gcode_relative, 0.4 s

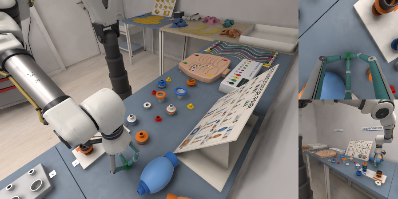R 586 -441 24, 0 0 -100, -34 94 0, 9, tips 0 -10 200, 10 6 200, -10 6 200. Base. Camera 823 -538 540, -52 54 -67, 76 65 -6

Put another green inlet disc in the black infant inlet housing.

G91 G1 X-13.4 Y-5.1 Z27.4 A0.0 B0.0 C0.0 S0.0
M100 (thumb) 0.0 7.9 -4.1
M100 (index) -11.4 -6.2 -6.2
M100 (middle) 11.4 -6.2 -6.1
